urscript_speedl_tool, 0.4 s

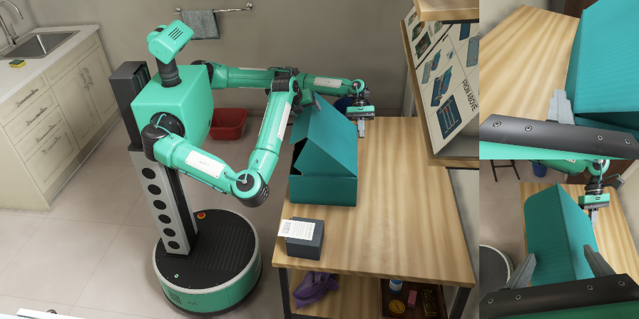R 144 815 1314, 39 79 47, 92 -31 -23, 82. L 372 1001 1380, -11 57 -81, -99 1 14, 0. Base. Camera 1116, -8 61 79, 99 13 0

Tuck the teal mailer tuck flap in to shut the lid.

speedl(in_tool([-0.047, -0.041, 0.076, -0.46, -0.14, -0.28]), a=5) # right
rq_move(94) # right
speedl(in_tool([0.000, 0.000, 0.000, 0.00, 0.00, 0.00]), a=5) # left
rq_move(255) # left
set_base([0.000, 0.000, 0.000])
